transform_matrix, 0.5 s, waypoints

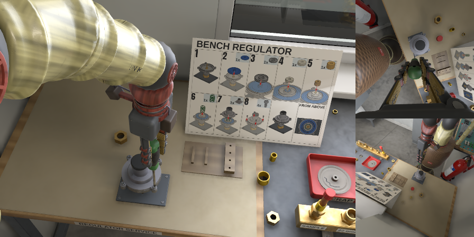R 400 -95 259, 3 5 -100, 94 -34 1, 30. Camera -37 -179 950, 61 4 -79, 7 -100 1
matrix: 0.337 0.941 0.029 0.400 0.940 -0.338 0.050 -0.095 0.057 0.011 -0.998 0.259; gripper: 0.030

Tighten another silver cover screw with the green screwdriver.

matrix: -0.767 0.641 -0.029 0.400 0.640 0.767 0.044 -0.095 0.051 0.015 -0.999 0.259; gripper: 0.021
